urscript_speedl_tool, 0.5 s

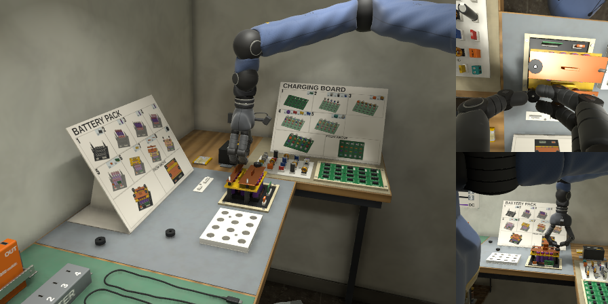R 50 433 1069, -2 100 -2, -30 -2 -95, 12, tips 0 -18 158, 15 15 160, -15 18 161. Base. Camera 1320, 0 35 94, 100 -1 0

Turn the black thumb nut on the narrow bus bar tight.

speedl(in_tool([0.004, 0.002, 0.001, 0.01, 0.00, 1.78]), a=5)
rq_move(255)
set_thumb([0.000, 0.000, 0.000])
set_index([0.000, 0.000, 0.000])
set_middle([0.000, -0.002, -0.002])
set_base([0.000, 0.000, 0.000])
